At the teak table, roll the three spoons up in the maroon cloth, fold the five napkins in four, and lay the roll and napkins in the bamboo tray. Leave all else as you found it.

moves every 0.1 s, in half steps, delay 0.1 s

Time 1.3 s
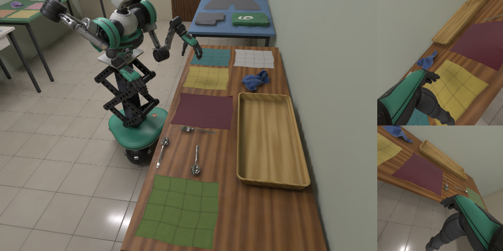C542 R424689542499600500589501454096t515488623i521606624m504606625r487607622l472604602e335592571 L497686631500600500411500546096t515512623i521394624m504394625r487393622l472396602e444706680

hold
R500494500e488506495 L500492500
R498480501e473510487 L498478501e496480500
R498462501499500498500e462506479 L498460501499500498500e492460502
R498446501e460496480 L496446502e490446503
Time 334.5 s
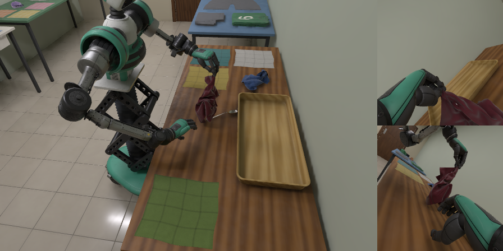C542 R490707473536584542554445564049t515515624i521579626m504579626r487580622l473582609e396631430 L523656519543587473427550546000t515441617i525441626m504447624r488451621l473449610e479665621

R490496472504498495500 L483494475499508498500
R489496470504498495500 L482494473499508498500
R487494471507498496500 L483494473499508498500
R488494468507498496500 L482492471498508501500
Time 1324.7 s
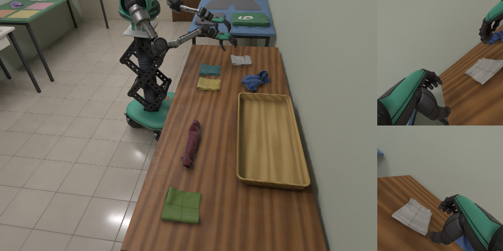C542 R564693673542591498591458496062t515510625i521587626m504587625r488588622l473590609e448671635 L563690734542590489413544523060t515490624i522416625m504416625r487416622l473413610e470663815

R483482489500500491500t500500499i500498500m500498500r500498500l500499500 L510500493497498495500
R489488492499500494500t500503500r500498500l500499500 L506498495
R493494495t501512499i500493500m500495500
Rt500499500i500499500m500499500
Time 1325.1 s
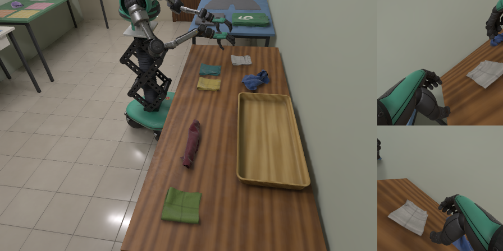C542 R561690671547588498588453497059t515511625i521585626m504586625r488586622l473587609e443672632 L565690733545588488414547521060t515490624i522416625m504416625r487416622l473413610e470664813

hold
Rm500501500
hold
hold
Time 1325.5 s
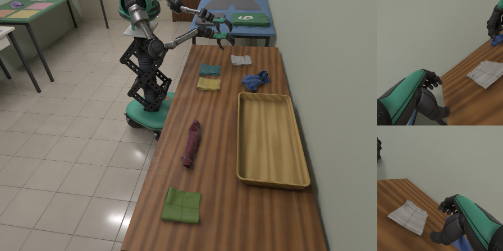C542 R561690670547588498588453497059t515510624i521584626m504584625r488585622l473587609e443672632 L565690733545588488414547521060t515490624i522416625m504416625r487416622l473413610e470664813

B500494500
B500483500
B500469500
L499498489502500499500 B500458500
B500450499
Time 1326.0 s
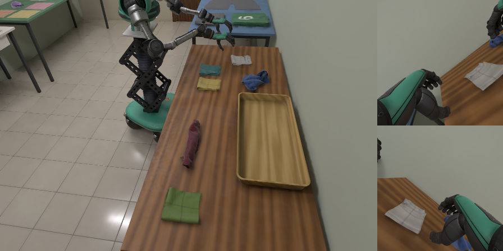C542 R560690666547588497588453497059t515510624i521584626m504584625r488585622l473587609e442672626 L564690728545588488414547521060t515490624i521416625m504416625r487416622l473413610e469664807

L499498494 B500445499
B500442499
B500443500
B500448500
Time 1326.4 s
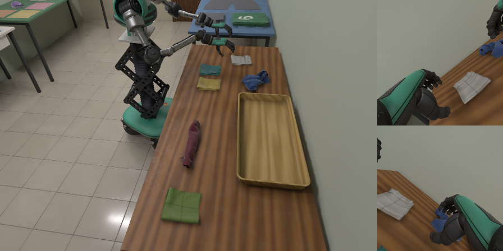C542 R557690643547588498588453497059t515510624i521584626m504584625r488585622l473587609e439672604 L561690706545588488414547522060t515490624i521416625m504416625r487416622l473413610e467664785

B500455500
B500465500
B500477500
B501489500
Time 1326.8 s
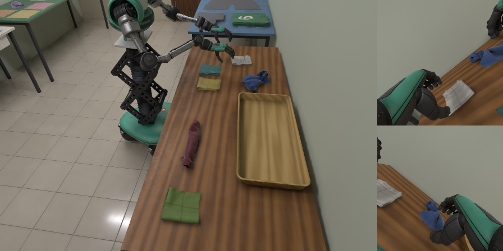C542 R554690624547588498588453496059t515510624i521584626m504584625r488585622l473587609e436672586 L559690686545588489414547522060t515490624i521416625m504416625r487416622l473413610e464664767

B504489500
B510480500
B517466500
B523455500
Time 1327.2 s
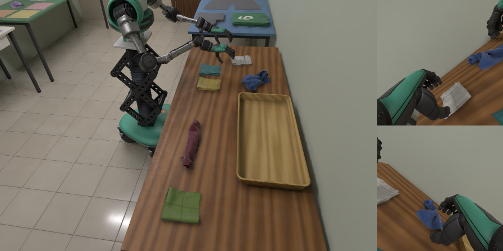C542 R555689620547588497588453497059t515510624i521584626m504584625r488585622l473587609e437672580 L559690683546588488414547521060t515490624i521416625m504416625r487416622l473413610e465664761

B527447501
B528444501
B527446501
B524452501
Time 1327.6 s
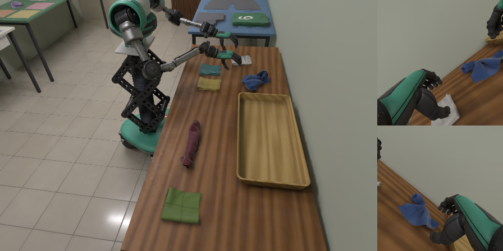C542 R563690597547588498588453497059t515510624i521584626m504584625r488585622l473587609e445672559 L567690660545588488414547522060t515490624i521416625m504416625r487416622l473413610e472664740

B519462501
B512475500
hold
hold
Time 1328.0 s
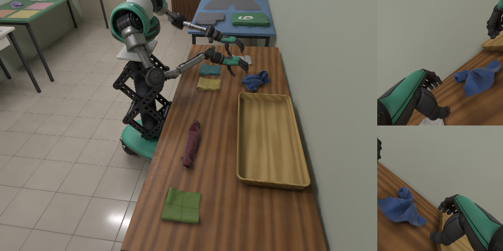C542 R569691580547588499588453497059t515510624i521584626m504584625r488585622l473587609e450672542 L572690643545589489414547522060t515490624i521416625m504416625r487416622l473413610e477664723

hold
hold
hold
hold
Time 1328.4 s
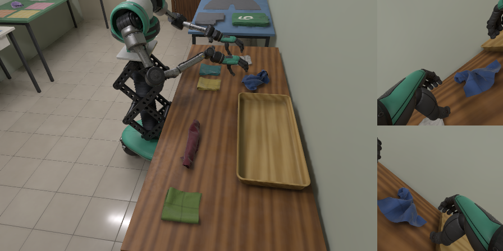C542 R568690581547588498588453497059t515510624i521584626m504584625r488585622l473587609e450672542 L572690644546588488414547521060t515490624i521416625m504416625r487416622l473413610e477664723

hold
hold
hold
hold
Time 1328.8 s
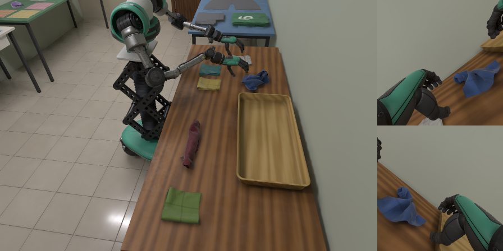C542 R568690580547588498588453497059t515510624i521584626m504584625r488585622l473587609e450672541 L572690643545588488414547521060t515490624i521416625m504416625r487416622l473413610e478664722

hold
R504504498500498500500 L503502496
R508506498500496500500m500499500r500499500l500499500 L503504494l500500499
R514512497500494500500 L505506488500502500500
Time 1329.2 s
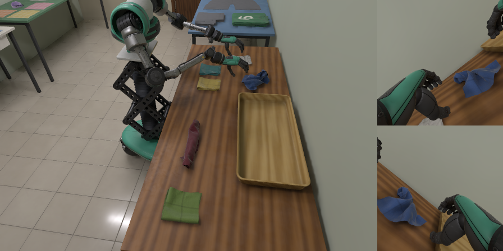C542 R569690581547588498588453497059t515510624i521584626m504584625r488585622l473587609e450672542 L572690643545588488414547521060t515490624i521416625m504416625r487416622l473413610e478664722

R521518496500490500500t500501500r500499500 L508510485500504500500
R526526498501488502500i500499500 L511514478500504500500
R531528495501486502500i500500499r500499500 L514518475500504500500m500501500l500501500
R534532496501484502500i500499500 L516520471500506500500
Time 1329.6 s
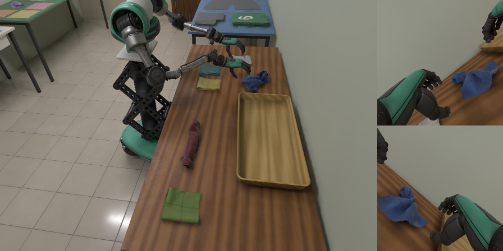C542 R572694580547588501588453503058t515510624i521584626m504583625r488584622l473586609e453670541 L574692640545588488415547523060t515491624i521416625m504416625r487416622l473413609e479665720

R535534493500482500500t500501500l500499500 L517520473500506500500
R533536494500482500500m500499500 L516522471500506500500
R533536494500482500500r500499500 L516522471t500499500
R531534495500482500500t500505500i500497500m500498500 L516522474499504498500
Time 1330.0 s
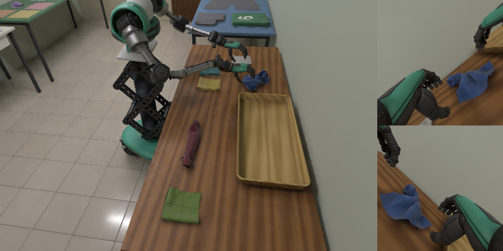C542 R579701579545589507588454513057t515511624i521583626m504583625r488584622l473585609e458666541 L577696634544589486415546526059t515491624i521416625m504416625r487416622l473414609e481666714

R527532495500484500500t500501500i500499500m500499500 L515522476499506498500
R519528497500488500500 L515522481500506500500
R514524497500490500500 L512520485500504500500
R509522500500490500500 L511520490500504500500
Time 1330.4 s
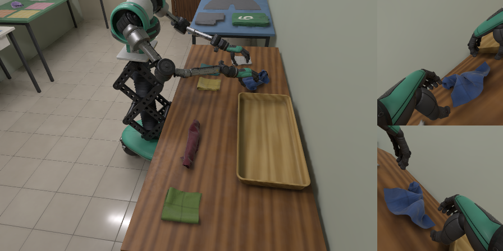C542 R585708579544589512586454523054t515513624i521581626m504582625r488583622l473585609e465660540 L581701629544588484417547529059t515490624i521416625m504416625r487416622l473414609e483667709

R506520499500492500500 L510520493
R503518501500492500500 L511520494500502500500
R504518503500494500500 L510522493500504500500
R504518503500494500500 L510524493
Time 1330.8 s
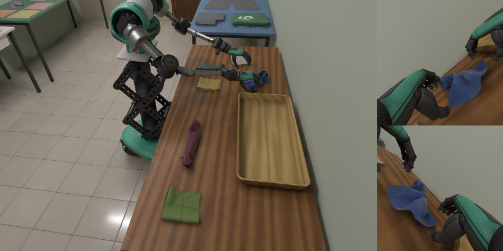C542 R586712579543589514585454528054t515512624i521582626m504582625r488583622l473585609e469655540 L583705627544588484417547531059t515490624i521416625m504416625r487416622l473414609e484667706

R503518505501494502500 L508524494500502500500
R503514505500494500500 L506522495500502500500
R503512501498494501500 L507522496500504500500
R501512502 L507518496
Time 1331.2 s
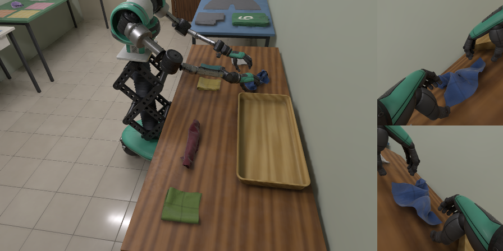C542 R587716580543589516583454531054t515512624i521582626m504582625r488583622l473585609e474649541 L585710626543589483418546533059t515490624i521416625m504416625r487416622l473414609e485668703

R504506498500496500500 L505514497
R498510501 L504510498
L502506499
L500504500
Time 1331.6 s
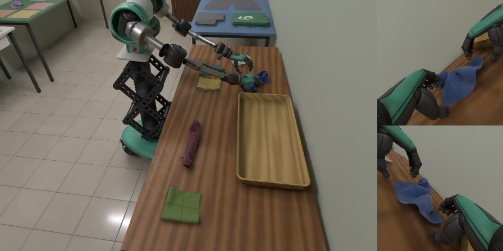C542 R588718580542589517583454533054t515512624i521582626m504582625r488583622l473585609e479643543 L586713625543589482418547534059t515490624i521416625m504416625r487416622l473414609e485668701

hold
hold
R500500500
hold
hold
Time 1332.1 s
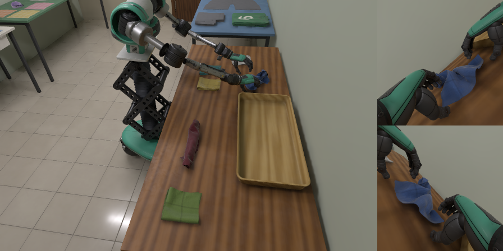C542 R587718580542589517583455533054t515512624i521582626m504582625r488583622l473585609e479643543 L586714625543588482418547534059t515490624i521416625m504416625r487416622l473414609e485668700

R501500497502500495500t500502500i500499500m500499500r500497500l500497500
R504500495503500489500t500508500i500496500m500498500r500495500l500495500
R505502493504500487500t500504500m500496500e499508507
R506500495504500487500t500506500i500496500m500497500r500496500l500496500e503506510
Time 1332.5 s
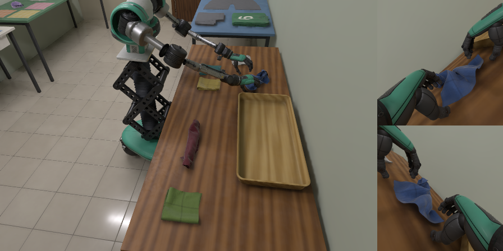C542 R588718579545588518581452533051t515514624i521580626m504581625r488580622l473582609e479644543 L586714625543588482418547534059t515490624i521416625m504416625r487416622l473414609e485668700

R507500492504500487500t501512498i500492499m500495499e501508511
R505502493507498487500t500501500i500498500m500498500r500498500e499514512
R505502493507500487500t500499500i500499500r500497500l500497500e500516513
R505500493507500487500t500503500i500497500m500498500r500495500l500496500
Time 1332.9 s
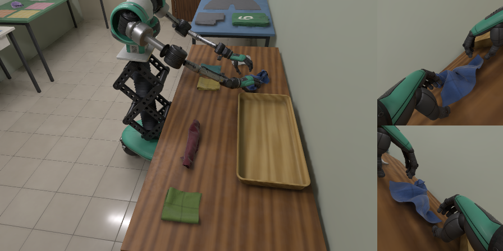C542 R590718578552582521576443531035t516524624i521573625m504576625r488577622l473578609e479646546 L586714625543588482418547534059t515490624i521416625m504416625r487416622l473414609e485668700

R505500493504500487500t500501500i500498500m500498500r500498500l500499500
R506502495504500487500t500502500i500497500m500495500r500497500l500497500
R506500499m500499500
R507498505t500506499i500496499m500499499r500498500l500497500
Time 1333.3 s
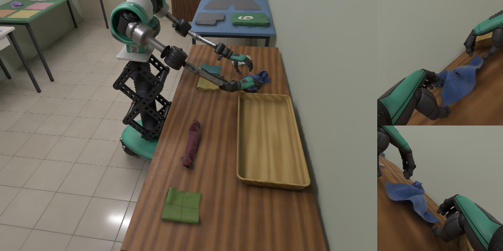C542 R591718577560577524571436529034t515523624i521572625m504574625r488573622l473575609e479649549 L586714625543588482418547534059t515490624i521416625m504416625r487416622l473414609e485668701

R508500507501500497500t499500500i500499500m500498500
R509502509t500502500i500499500m500499500r500499500l500499500
R507502510t501507499i500496500m500497500r500495500l500496500
R508498507t500500501i500499500m500497500r500498500l500499500
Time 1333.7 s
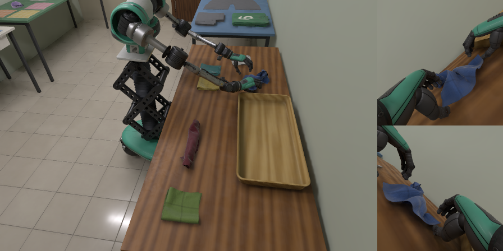C542 R593719578561575525569434528031t515525624i521570625m504572625r488571622l473573609e480651553 L586714625543588482418547534059t515490624i521416625m504416625r487416622l473414609e485668701

R506498508t500502500i500499500m500499500r500496500l500496500
R506500508t499496501m500499501r500501500l500501500
R507500510m500498500
R505500509t500498500i500499500m500498500r500501500l500501500
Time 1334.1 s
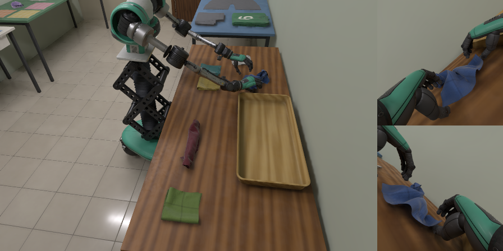C542 R594719580561575525569434528026t515528624i521568625m504570625r488567622l473569609e481651556 L586714625543588482418547534059t515490624i521416625m504416625r487416622l473414609e485668701

R505498509m500498500
R504498507t500501500r500499500l500499500
R504498507t500505499r500495500l500495500
R504498507t500501500i500499500m500499500r500499500l500498500
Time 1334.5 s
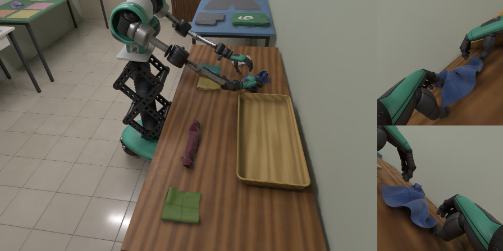C542 R595718581561575525569434528026t515526624i521567625m504568625r488568622l472571609e482652559 L586714625543588482418547534059t515490624i521416625m504416625r487416622l473414609e485668701

R503498510t500504500i500498500m500498500r500495500l500495500
R503498510t500499501i500499501m500499500r500501500l500501500
R503498505501500497500
Rt500498500
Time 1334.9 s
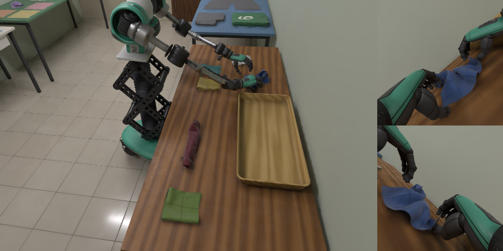C542 R596718583561575525569434528022t515529624i521566625m504566625r488564622l472566609e482652561 L586714625543588482418547534059t515490624i521416625m504416625r487416622l473414609e485668701

R500500500500500500500
Ri500500499
hold
hold
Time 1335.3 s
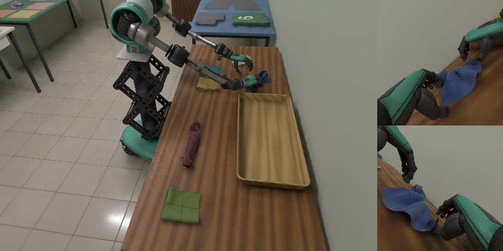C542 R596718583562574525569433528024t515527624i521566625m504566625r488566622l472568609e482652562 L586714625543588482418547534059t515490624i521416625m504416625r487416622l473414609e485668701

Rt500501500m500499500r500499500l500499500
R497500499t500503500i500499500r500495500l500495500
R497502499500498500500t501508498i500496499m500498499
R496502497t500503500i500496500m500497500r500498500l500498500
R496502500t500504499i500499500m500498500r500498500l500498500
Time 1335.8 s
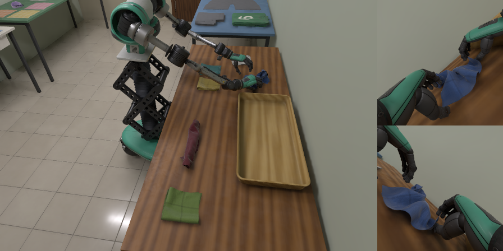C542 R596719583562574526569433529017t516532624i521564625m504565625r488562622l472564609e482653562 L586714625543588482418547534059t515490624i521416625m504416625r487416622l473414609e485668701

R496502497500498500500t499498501i500501501
R496502500t500502501i500497501m500495500r500497500l500497500
R496502500
R496502497500498500500t500504500i500494500m500495500r500496500l500496500
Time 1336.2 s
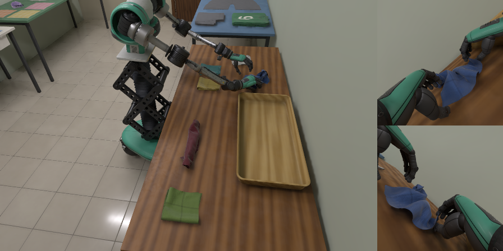C542 R595719583561574526568433529014t515532624i521562626m504561625r488560622l472562609e482653562 L586714625543588482418547534059t515490624i521416625m504416625r487416622l473414609e485668701

R496502497i500497499m500499500r500495500l500495500
Rt501511497i500493498m500497499r500494500l500494500
R496502500t502518493i500490496m500495498
R496502500500498500500t502521492i500489496m500494498
